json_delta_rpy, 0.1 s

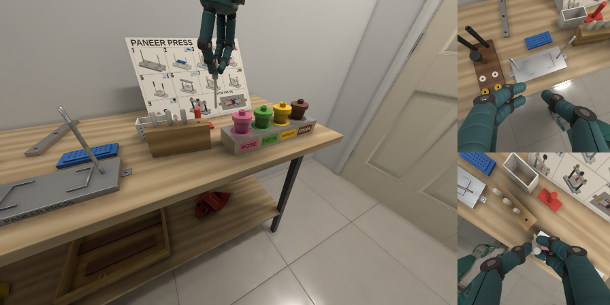R 541 -189 213, 13 9 -99, 59 -81 0, 2, tips 0 -10 145, 12 12 146, -12 8 146. L 437 250 233, 37 -16 -91, -40 -92 -1, 24, tips 0 21 145, 12 -20 147, -12 -20 146. Base. Head -27 36. Camera 186 -40 255, 72 -37 -59, -46 -89 0

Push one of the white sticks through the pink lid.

{"right": {"position": {"x": -7.7, "y": -16.8, "z": 2.8}, "rotation": {"roll": 0.0, "pitch": -0.1, "yaw": -1.7}, "grip": 0.00}}
